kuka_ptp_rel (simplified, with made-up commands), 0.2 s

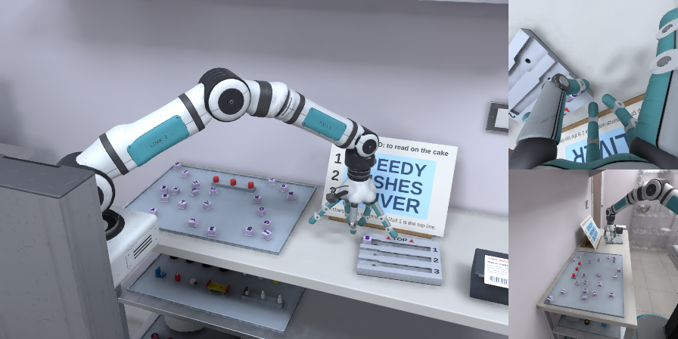R joints 46 58 63 0 59 -49, 536 -496 62, 0 0 -100, 100 6 0, 32, tips 0 -24 147, 112 -37 129, 14 19 147, -14 20 147, -109 -36 133. Torso joints 750. Base. Camera -716 -707 860, 83 34 -45, 37 -93 -2

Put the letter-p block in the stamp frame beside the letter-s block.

PTP_REL {A1 -3.11, A2 -4.18, A3 7.76, A4 -0.03, A5 -3.61, A6 6.63}
GRIP(32.2)
SET_little({little_x 0.9, little_y 0.0, little_z 0.9})
